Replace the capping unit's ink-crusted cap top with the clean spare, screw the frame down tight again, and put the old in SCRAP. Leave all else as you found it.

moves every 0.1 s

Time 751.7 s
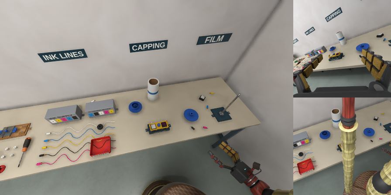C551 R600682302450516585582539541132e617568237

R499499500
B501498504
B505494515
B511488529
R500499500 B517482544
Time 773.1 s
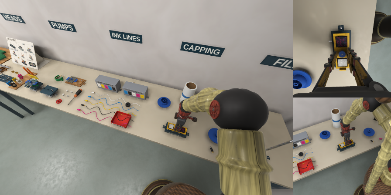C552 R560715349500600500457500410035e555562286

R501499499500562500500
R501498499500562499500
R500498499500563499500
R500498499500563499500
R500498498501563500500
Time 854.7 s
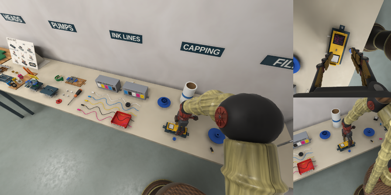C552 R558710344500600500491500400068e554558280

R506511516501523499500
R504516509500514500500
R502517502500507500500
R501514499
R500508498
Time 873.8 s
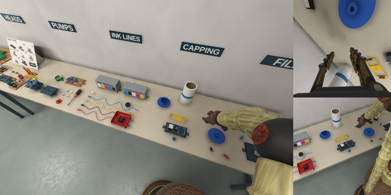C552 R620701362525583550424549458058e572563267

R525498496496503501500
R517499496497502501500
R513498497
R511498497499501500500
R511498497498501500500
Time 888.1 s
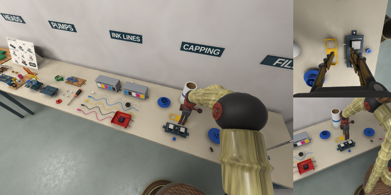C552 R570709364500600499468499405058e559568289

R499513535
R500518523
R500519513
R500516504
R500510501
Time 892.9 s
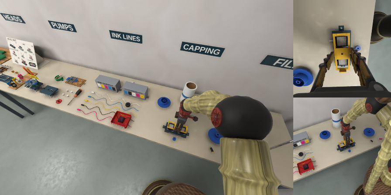C552 R560712349500600500468500405057e554563281

hold
hold
R500500499
R500501499
R500502498
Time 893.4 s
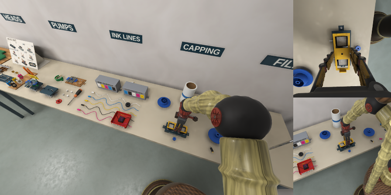C552 R560713349500600500468500405057e554563282

R500501498
R500501498
R500501499
R501502499499500500500
R501503499498500500500
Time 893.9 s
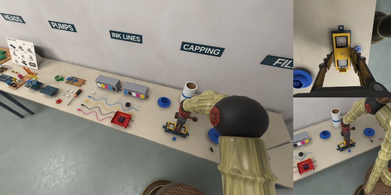C552 R560714349500600499468499405057e554564283

R501503500497500501500
R501503500497500501500
R502502500498500501500
R502503499499500501500
hold
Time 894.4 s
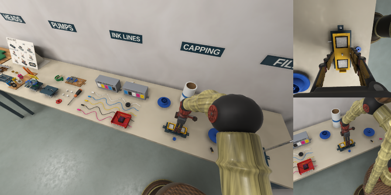C552 R560717349498600495468494406057e556567286

R501500499
R500499499500500499500
R499499500
R498499500
hold
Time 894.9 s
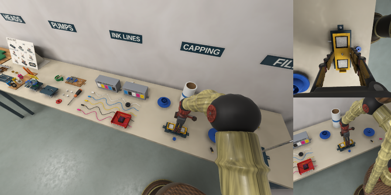C552 R560717349499600494468494406057e555567287

R499498498502500500500
R500498497503500500500
R500499497503500499500
R500500497503500499500
R501501498503500499500
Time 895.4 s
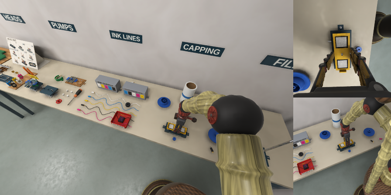C552 R560717349500600499468499405057e555566285

hold
R501500499501500500500
hold
hold
R500500499500500500511
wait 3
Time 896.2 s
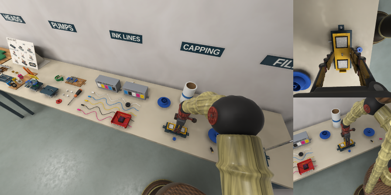C552 R560718349500600500468500405058e555566285

hold
R500499498
hold
hold
R500497498
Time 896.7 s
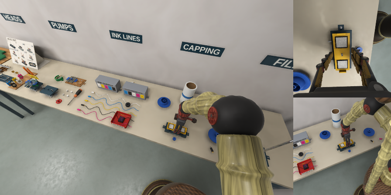C552 R560718349500600500468500405068e555566284

R500491499
R500485499500499500500
R500480496500496500500
R498479492500491500500
R496482486500481500500
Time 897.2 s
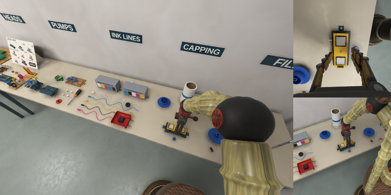C552 R559710347500600500476500403068e554562280

R494488481500471500500
R494495478500464500500
R494497480500461500500
R495499483500460500500
R495501484500459500500
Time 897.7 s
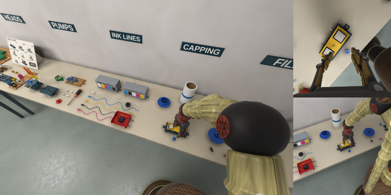C552 R556709338501600501541500409068e552557274

R496504484499459501500
R496506485499460501500
R497509487500463500500
R497512489500467500500
R498514492500474500500
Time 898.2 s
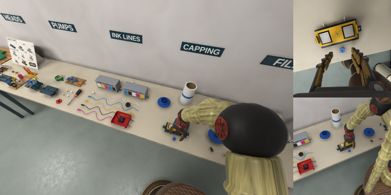C552 R554714332500600500588500453068e551558273

R499515494500481500500
R499512497500488500500
R500508498500493500500
hold
hold
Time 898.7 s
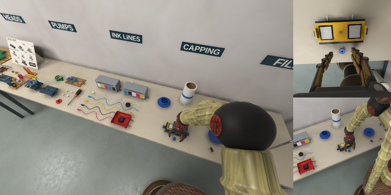C552 R554719331501600500595499467068e551561276

hold
R500503498500500501474
R500508499
R500513499
R500514499
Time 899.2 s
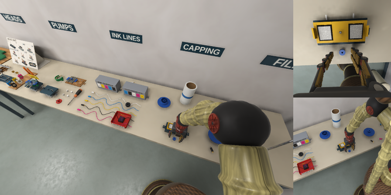C552 R554724331500600499595500467062e552563279

R500512498
R500507499
R501502499501500500500
hold
hold
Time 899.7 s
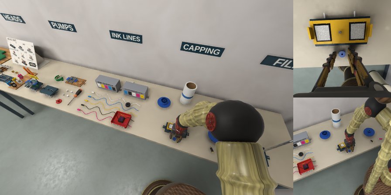C552 R554727331500600500595500467042e552566281

hold
R500499499500500500478
hold
hold
hold
hold
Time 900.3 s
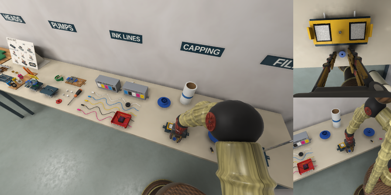C552 R554727331500600500595500467039e552566281

hold
hold
hold
hold
R500498499500500500495
R500497499
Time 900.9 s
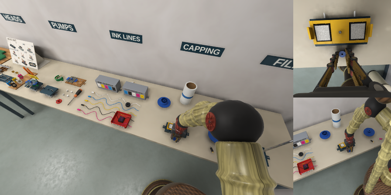C552 R554727331500600500595500467023e552566281

R500492499
R500485499
R501473500
R502463502
R504460509
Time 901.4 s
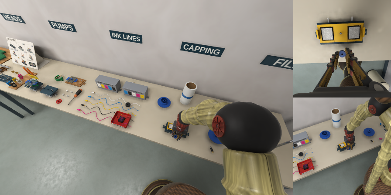C552 R554715332500600500595500467023e552560275

R506466517
R509478527
R511490533
R510499530
R508502524
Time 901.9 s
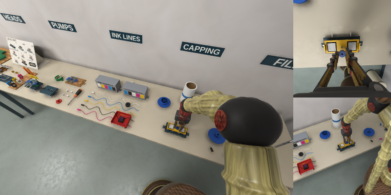C552 R559708346499600499595500467023e553559277

R505504513
R503504505
hold
hold
hold
R500499499
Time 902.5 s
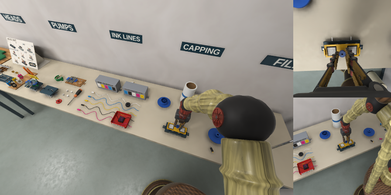C552 R560710349500600500595500467023e554561281

R499500499
R499501498
R500501498
R500502498
R500503499
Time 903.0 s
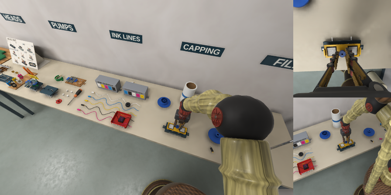C552 R560711349500600500595500467023e554562281

R500504499
R500503499
R501503498
R501503498
R500502498
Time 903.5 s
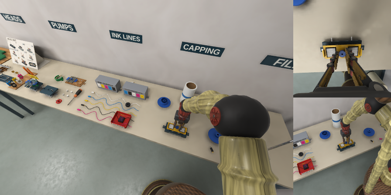C552 R560714349500600500595500467023e554563283

R500500499
hold
hold
R500500499501502500500
R500500499501505500500
R500500499500514500500
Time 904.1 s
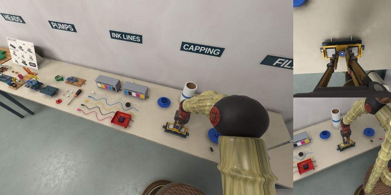C552 R560714349500600500594500465023e554564283

R501500499500525500500
R501500499500541500500
R501500499500554500500
R501500499500562499500
R501500499500563499500
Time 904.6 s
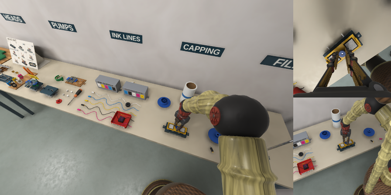C552 R560714349500600500544500410023e554564283

R501500499500563500500
R501500499500563500500
R501500499500564500500
R501500499500564500500
R501500499500564500500
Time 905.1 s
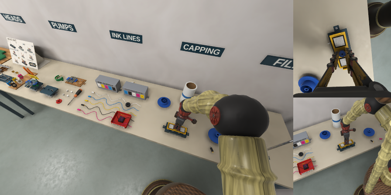C552 R560714349500600500439500421023e554564283

R501500499500563499500
R501500499500563499500
R501500499500564500500
R501500499501564500500
R500500499501563499500
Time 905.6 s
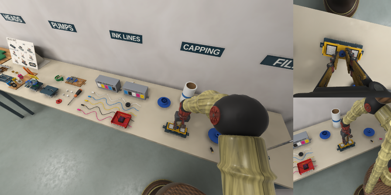C552 R560714349500600500402500519023e555564284

R500500499500563499500
R500500499500564500500
R500500499501564500500
R500500499501563499500
R500499500500563500500
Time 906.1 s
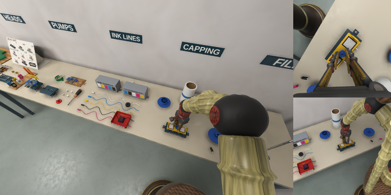C552 R560714349500600500474500596023e554564284

R500499500500564500500
R500499500501564500500
R500499500501563499500
R500499500501563500500
R501499500501562500500
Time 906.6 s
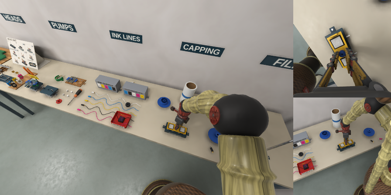C552 R560714349500600500575500567023e554564284

R501499500501552500500
R501499500500538499500
R501499500500521499500
hold
hold
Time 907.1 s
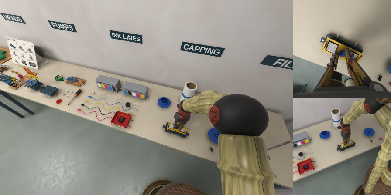C552 R560714349500600500599500516023e555564284

hold
R500498499500500500500
hold
hold
hold
R501499499501498500512
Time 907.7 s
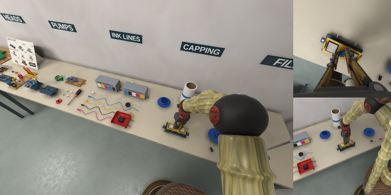C552 R560714349500600499599500516023e554563283

R501499500501495500500
R501499500501486500500
R501499500500475500500
R501499499500459500500
R500498498500446500500
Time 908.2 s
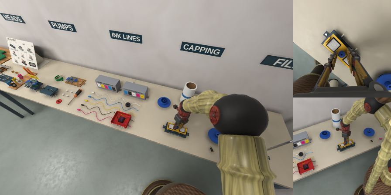C552 R560715349500600500582500558035e554564283

R500498498500439500500
R500498498500438500500
R501498499500437500500
R501498499500437501500
R500498499500437501500
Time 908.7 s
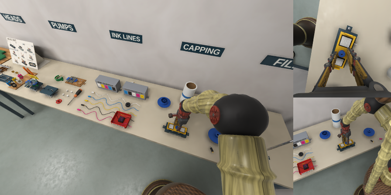C552 R560714349500600500485500599035e554563283

R500499498500438500500
R500499498500437500500
R500498498500437500500
R501498499500437500500
R501498499500438500500
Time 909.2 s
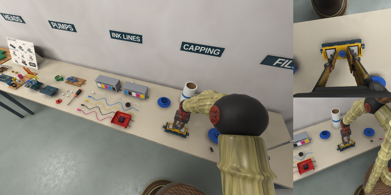C552 R560715349500600500405500530035e554563283

R500498499500438500500
R500498499500437500500
R500499498500437500500
R501499498500437500500
R501499498500437500500
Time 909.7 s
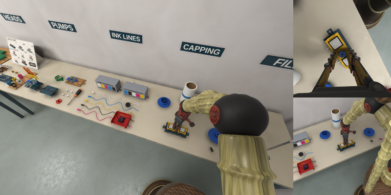C552 R560715349500600500423501436035e554563284

R500498499500437500500
R500498499500438500500
R500498499500438500500
R500498498500437500500
R500498499500437500500
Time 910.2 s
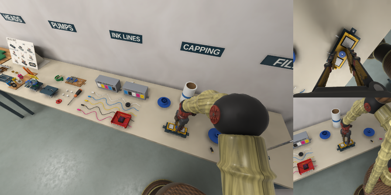C552 R560715349500600500534500406035e554563284

R500498499500437500500
R500499499500439500500
R500499498500450500500
R501498498500463500500
R501498499500480500500
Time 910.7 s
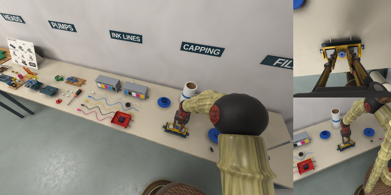C552 R560715349501600500594500465035e554563284

hold
R500498499500499500500
hold
hold
R500499498500500500485
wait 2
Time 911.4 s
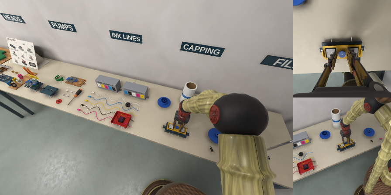C552 R560715349501600500595499468035e554563284

hold
hold
hold
hold
hold
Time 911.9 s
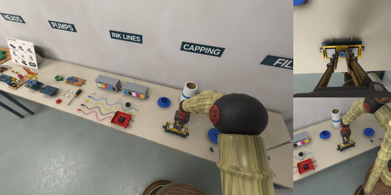C552 R560715349501600500595500468024e554563284

R501498499500502500500
R501498499500513500496
R501498499500526500500
R501498498500543500500
R501498498500555500500
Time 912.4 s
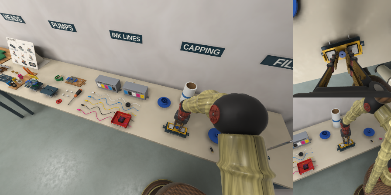C552 R560715349500600500578500438023e555563284

R501498498500562500500
R501498498500563500500
R501498498500563500500
R501498498500563499500
R501498499500563499500
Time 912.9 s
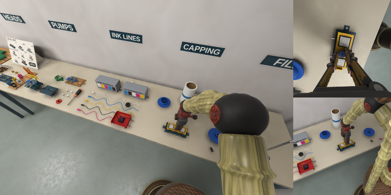C552 R560715349500600500480500402023e555563284

R500498499500563500500
R500498499500563500500
R500498499500563500500
R500498499500563500500
R500498499500563500500
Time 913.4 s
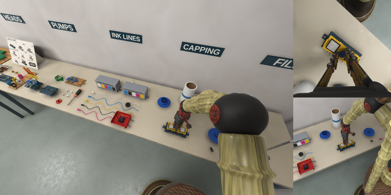C552 R560715349500600500403500475023e554563284

R501498499500563499500
R501498500500563499500
R501498500500563499500
R501498500501563499500
R501498500501563499500
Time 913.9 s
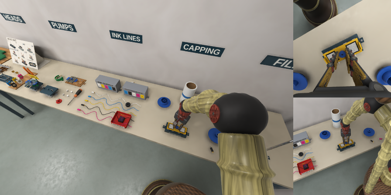C552 R560715349500600500435500576023e555563284

R501498500501563499500
R501498500501563500500
R501498500500563499500
R502498500500563499500
R502498499500563499500
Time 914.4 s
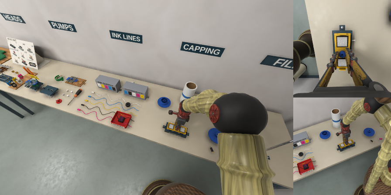C552 R560715349500600500539500592023e555563284

R502498499501563499500
R502498499501561499500
R502498499500551499500
R502498499500537499500
R502498499500520499500
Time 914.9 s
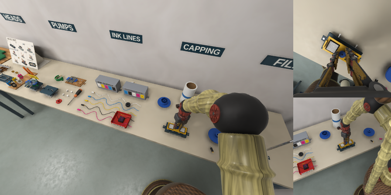C552 R560715349500600500598500522023e555563284

hold
hold
hold
R500498499500500500500
hold
hold
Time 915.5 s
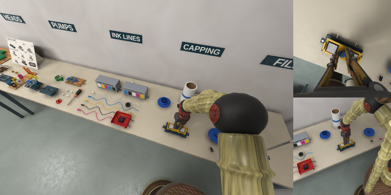C552 R560715349500600500599501515023e555563284

hold
R500498499500500500500
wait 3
R501498499500498500512
R501498498501494500500
R501498498501485500500
